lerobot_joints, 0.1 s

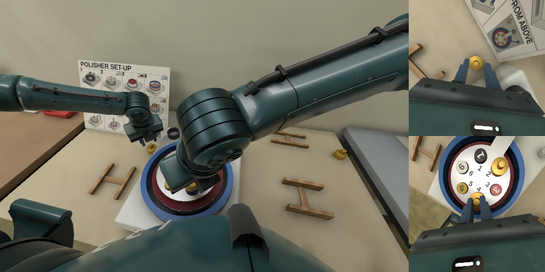R joints 114 5 -94 125 89 -70 -102, 270 82 970, 24 24 -94, 70 -71 0, 15. L joints 107 57 -125 116 70 -73 -72, 452 310 846, 24 24 -94, 71 -71 0, 34. Torso joints 336. Base. Head 12 45. Camera 109 17 1266, 69 15 -71, 21 -98 0
{"right_j1.pos": 114.4, "right_j2.pos": 5.1, "right_j3.pos": -94.1, "right_j4.pos": 125.3, "right_j5.pos": 89.0, "right_j6.pos": -69.8, "right_j7.pos": -101.7, "right_grip.pos": 14, "left_j1.pos": 107.3, "left_j2.pos": 56.8, "left_j3.pos": -124.7, "left_j4.pos": 115.5, "left_j5.pos": 69.6, "left_j6.pos": -72.6, "left_j7.pos": -72.2, "left_grip.pos": 31, "t1.pos": 335.8, "forward.pos": 0.0, "left.pos": 0.0, "turn_left.pos": 0.0, "pan.pos": 12.0, "tilt.pos": 45.0}

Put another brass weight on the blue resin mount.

{"right_j1.pos": 114.2, "right_j2.pos": 4.6, "right_j3.pos": -96.1, "right_j4.pos": 125.9, "right_j5.pos": 87.3, "right_j6.pos": -68.3, "right_j7.pos": -100.4, "right_grip.pos": 0, "left_j1.pos": 105.6, "left_j2.pos": 56.3, "left_j3.pos": -125.3, "left_j4.pos": 114.9, "left_j5.pos": 68.1, "left_j6.pos": -71.2, "left_j7.pos": -71.3, "left_grip.pos": 31, "t1.pos": 334.7, "forward.pos": -0.1, "left.pos": 0.1, "turn_left.pos": 0.0, "pan.pos": 12.0, "tilt.pos": 45.0}
